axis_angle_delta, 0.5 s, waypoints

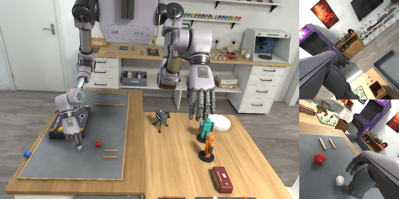R 311 -240 947, 0 0 -100, 85 53 0, 35, tips 15 21 124, 23 72 125, 5 72 126, -11 40 66, -27 38 59. L 589 255 1362, 0 0 -100, -100 0 0, 96, tips 15 12 123, 26 -105 124, 5 -106 125, -16 -106 122, -40 -102 103. Base. Camera 1207 87 1723, -87 4 -48, 1 100 7

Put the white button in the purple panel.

right position: -0.5 0.8 -3.9; rotation: -0.11 -0.99 0.06 0.1; gripper: 3.6; thumb: 0.0 0.0 0.0; index: 0.0 0.0 0.0; middle: 0.0 0.0 0.0; ring: 0.0 0.0 0.0; little: 0.0 0.0 -0.1
left position: 0.0 0.0 0.0
base: 0.0 0.0 0.0
